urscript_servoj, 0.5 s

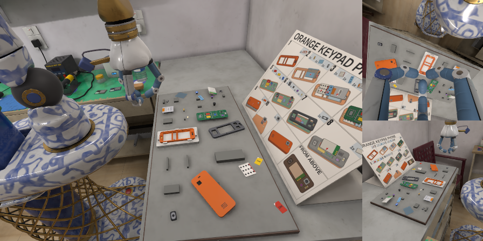R joints -9 -9 -26 128 -5 61 -87, 329 -99 215, -1 -1 -100, 30 95 -1, 16, tips 0 -18 133, 13 8 133, -13 8 133. Torso joints 455. Base. Camera 373 -513 453, 8 77 -63, 97 -21 -12
servoj([-0.1596, -0.1596, -0.4573, 2.2284, -0.0926, 1.0637, -1.5137])
rq_move(225)
set_thumb([0.000, -0.018, 0.133])
set_index([0.013, 0.008, 0.133])
set_middle([-0.013, 0.008, 0.133])
set_torso([0.455])
set_base([0.000, 0.000, 0.0000])

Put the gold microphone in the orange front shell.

servoj([-0.2954, 0.2164, -0.2903, 2.2188, 0.1069, 0.7212, -1.0996])
rq_move(233)
set_thumb([0.000, -0.016, 0.132])
set_index([0.013, 0.007, 0.132])
set_middle([-0.013, 0.007, 0.132])
